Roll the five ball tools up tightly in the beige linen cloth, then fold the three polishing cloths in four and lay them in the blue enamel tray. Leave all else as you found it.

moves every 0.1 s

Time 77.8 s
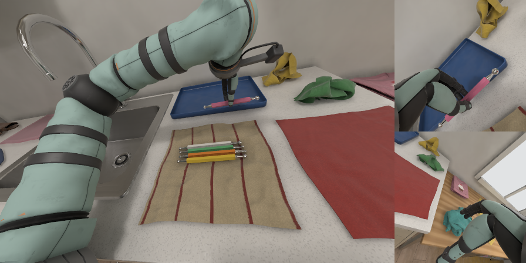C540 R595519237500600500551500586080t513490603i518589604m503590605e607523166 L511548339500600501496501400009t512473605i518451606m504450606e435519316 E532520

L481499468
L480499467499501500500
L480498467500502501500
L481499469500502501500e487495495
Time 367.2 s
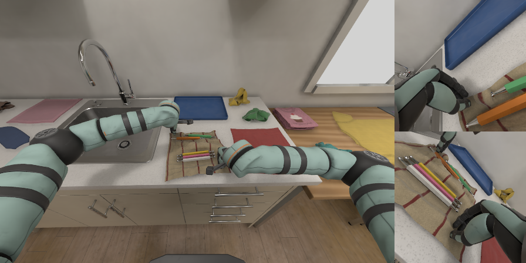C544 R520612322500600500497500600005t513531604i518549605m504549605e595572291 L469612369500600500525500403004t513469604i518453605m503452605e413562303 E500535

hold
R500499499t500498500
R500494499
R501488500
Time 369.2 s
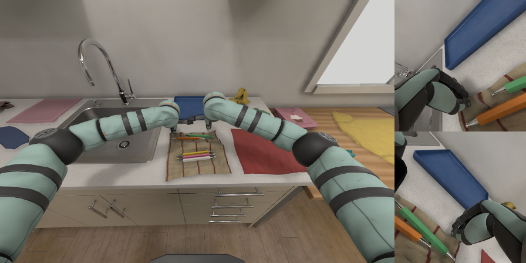C544 R510604368500600499508501600001t513534603i518547605m503547605e571567302 L469612368500600500525500403004t513469604i518453605m504452605e413562303 E500535

R500512500m500501501 Lt499501501m499500500
R501511499
R501511499t500499501
R500512500
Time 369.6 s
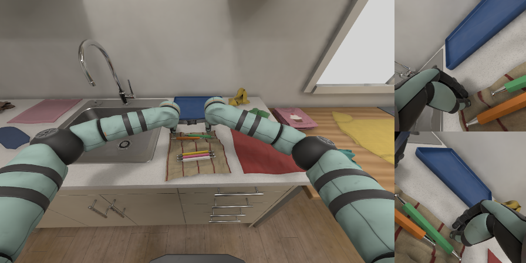C544 R510608368497600500506500600004t513531604i518547606m504548605e571570302 L468612369499600500525501403004t513468605i518452605m503452605e413562304 E500535

R499511501
R499508501
R499505500
R499502499
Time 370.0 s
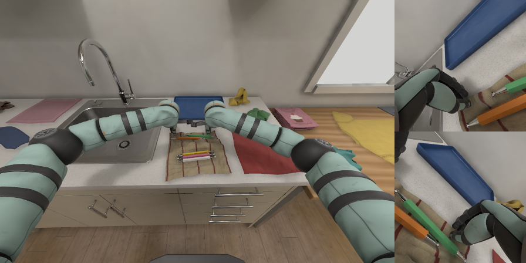C544 R510611368498600501506500600004t513531605i518547606m504548605e571571301 L469612369501600499525499403004t513469605i518452605m503452605e413562303 E500535

R501501500
R502501503
R503501505 L500500499501500501500
R503501505
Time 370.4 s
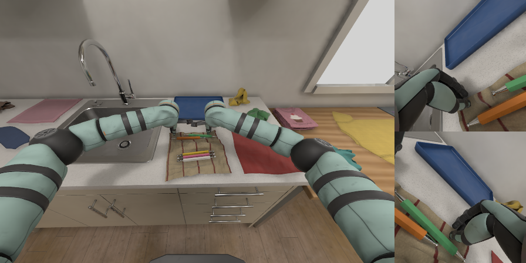C544 R511611370499600501506499600004t513530605i518547606m504548605e571571302 L469612369501600499526499403004t513469605i518452605m503452605e413562303 E500535

R503501505
R503501505t499501499 L501500499
R504501505 Lt499501499
R504501505
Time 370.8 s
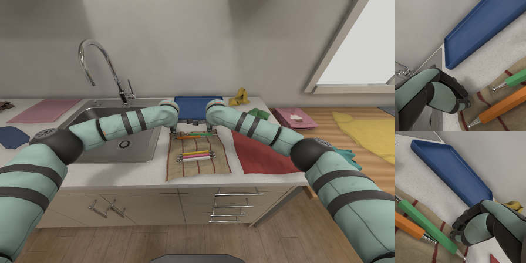C544 R512611372499600501506499600003t513531604i518547606m504547605e571571302 L469612369501600499525499403004t512469604i518452605m503452605e413562303 E500535

R503501505
R503500504 Lt500501500
R503500504i500501500m499501501
R503500504 Lm501500500
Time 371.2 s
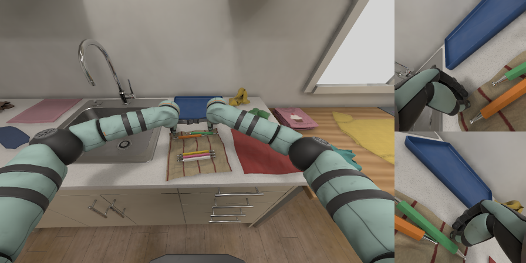C544 R513612374500600500507500600003t513531604i518547605m503547605e570570302 L469612369500600500525500403005t512470604i518452605m503452605e413562303 E500535

R503500504 Li499501500
R503500504t500501501m500502501
Ri500501500m500503501 Lt501500501
hold
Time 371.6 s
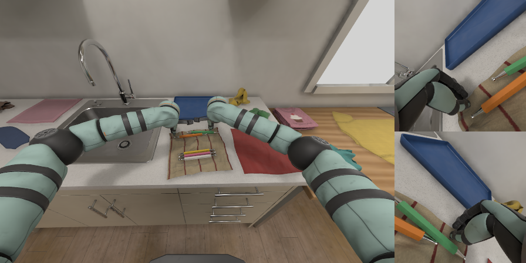C544 R514611376500600500508500600004t513531605i518548605m503548605e569570302 L469612369500600500525500403004t512469604i517453605m504452605e413562303 E500535

R501501499
Lt501500500m499500500
R501500500t500498499i500501500m500503500 Lt501502500i501498500m499498500
R501495500 L500495499
R501488499t500498499i500502500m501503500 L500489499t501504500i500497500m500497500
R501483498t500497500i500502500 L500486499t500503500
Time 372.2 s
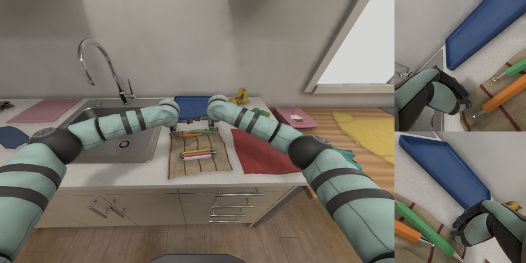C544 R514609375500600500508500600007t513530604i518549605m503551605e569569302 L469610368500600500525500403007t513471604i518451605m503450605e412561302 E500535

R501483497500500501500t500497500i500503500m500501500 L502486498i500497500m500498500
R505485495500499505500 L508489496501502499500
R509486494500498510500t500497500i500503500m500502500 L515492494501504498500t500502500i500498500m500498500
R511488494501498512500 L519494493500504497500
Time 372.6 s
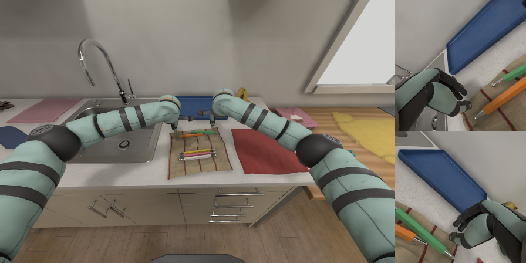C544 R516604374495600500507500600012t512527604i518552605m503552605e575568301 L471606368501600501523500403012t513473604i518448605m503449605e413559303 E500535

R511488493501498512500t500497500i500503500m500503500 L520494493500504497500t500502500i500498500m500498500
R510488493500498512500i500502500 L519494493501504497500
R509488494500498511500m500501500 L517495493501504497500i500499500
R505492496500499507500 L515499495
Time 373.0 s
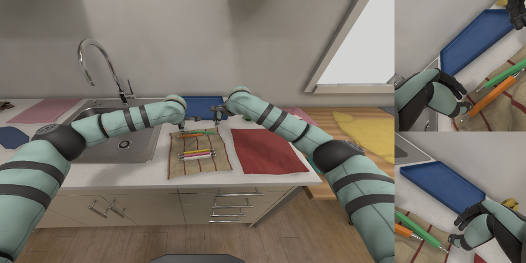C544 R520598372475597501503500600018t512524604i518555605m504555605e584569297 L480604365506600501516500401016t513475604i518446605m503446605e415560304 E500535

R501497498 L513503496500501499500t500499500
L511505496
L510506496
L506506497
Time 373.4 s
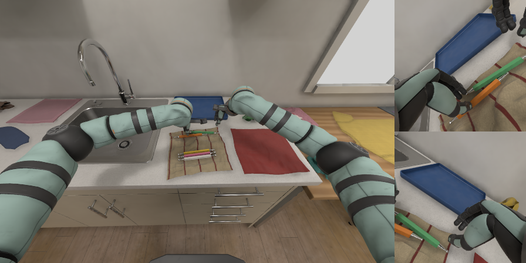C544 R520598372473596501503500600018t512524604i518555605m504555605e585569297 L486606363507600501515500401015t513474604i518446605m503446605e419561305 E500535

L502506498
L500506499t500501500
L499506499
L499505498
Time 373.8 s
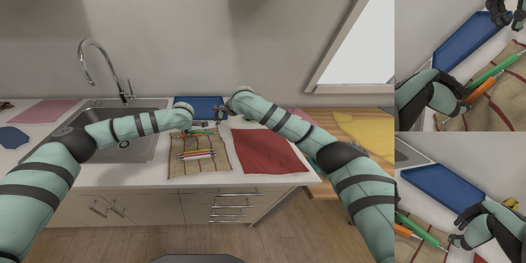C544 R520598372473596501503500600018t512524604i518555605m504555605e585569297 L486610363507600501515500401015t513475604i518446605m503446605e420563305 E500535

L500503498
L500501499
L500501499
hold
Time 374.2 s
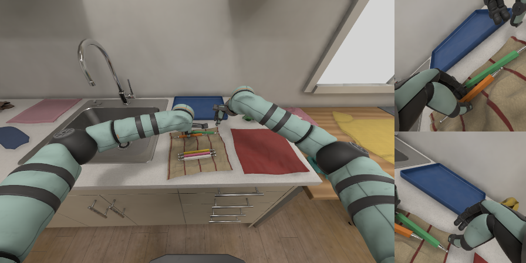C544 R520598372473596501503500600018t512524604i518555605m504555605e585569297 L486611363507600501515500401016t513475604i518446605m503446605e420564304 E500535

hold
hold
Lm500501500
R499499499 L499499499
R498499499
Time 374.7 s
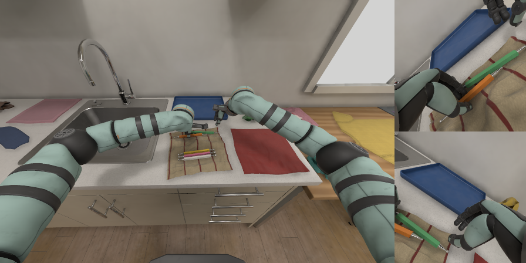C544 R520598372473596501503500600018t512524604i518555605m504555605e585569297 L486611363507600501515500401015t513475604i518446605m503447605e420564304 E500535

hold
Lm501500501
L499498499
hold
Lt500497500i500502500m500503500
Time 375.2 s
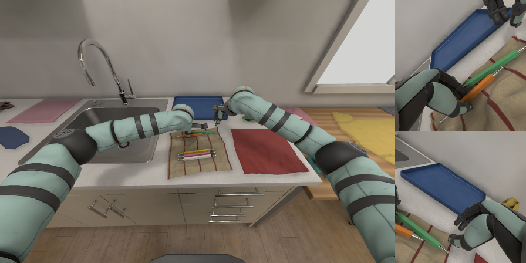C544 R520598372473596501503500600018t512524604i518555605m504555605e585569297 L486611363507600501515500401015t513475604i518446605m504448606e420564304 E500535

Lt500495500i500504500m499505500
Li500504500m499505500
Lt500501500i500504500m500500499
Lt500501499i500505500m500499499
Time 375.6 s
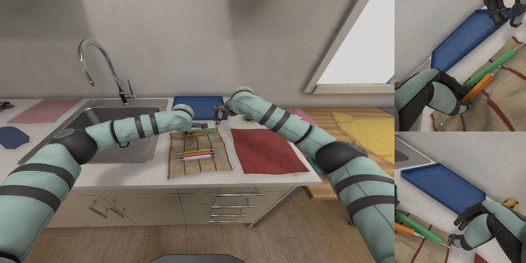C544 R520598372473596501503500600018t512524604i518555605m504555605e585569297 L486611363507600501515500401011t513474605i518450605m503450605e420564305 E500535

Lt500495499i500501500m500503499
Lt501490498i500503498m500505499
Lt501488497i500504498
hold
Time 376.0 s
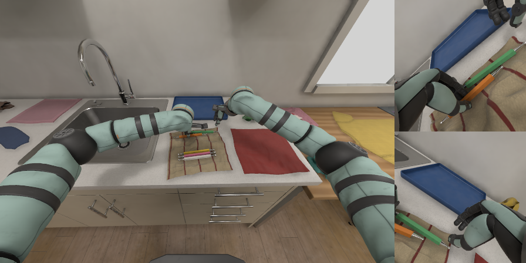C544 R520598372473596501503500600018t512524604i518555605m504555605e585569297 L486611363507600501515500401009t513472605i518451605m503451606e420564305 E500535

Lt501492498i500503499
hold
hold
hold
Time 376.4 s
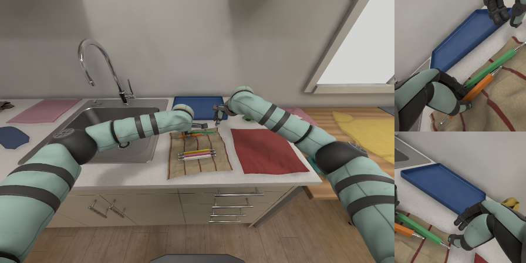C544 R520598372473596501503500600018t512524604i518555605m504555605e585569297 L486611363507600501515500401009t513472605i518451605m503451606e420564305 E500535

hold
L500495498
L500491498
L499489499
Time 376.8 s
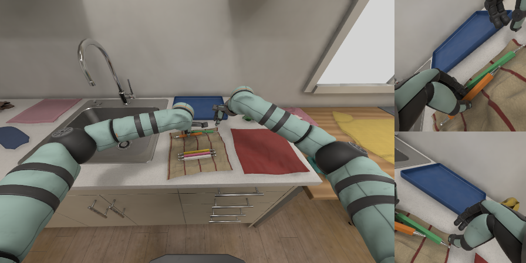C544 R520598372473596501503500600018t512524604i518555605m504555605e585569297 L486609363507600501515500401008t513472605i518451605m503451606e420563304 E500535

L499489499
L500490498
L500490497
L502491493
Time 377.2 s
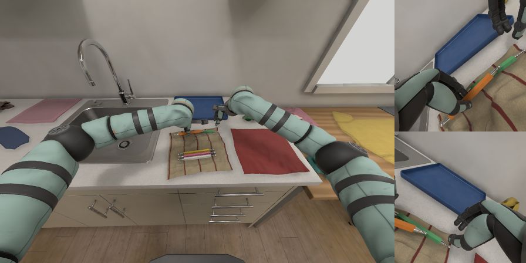C544 R520598372473596501503500600018t512524604i518555605m504555605e585569297 L486606363507600501515500401008t514472605i518451605m503451606e419561305 E500535

L504493487e500494501
L504494484
L505494483
L505494484
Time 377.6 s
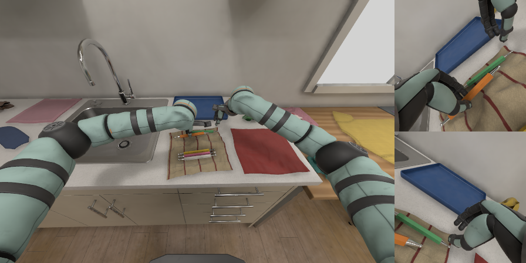C544 R520598372473596501503500600018t512524604i518555605m504555605e585569297 L489603356507600501515500401008t514472605i518451605m503451606e419559305 E500535

L505495484
L504498484
L503500484
L504501484
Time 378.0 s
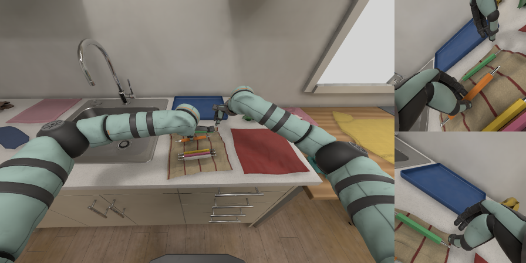C544 R520598372473596501503500600018t512524604i518555605m504555605e585569297 L490603349507600501515500401008t514472605i518451605m503451606e418558305 E500535

L504500484
L504500484
L503501485
L502500491
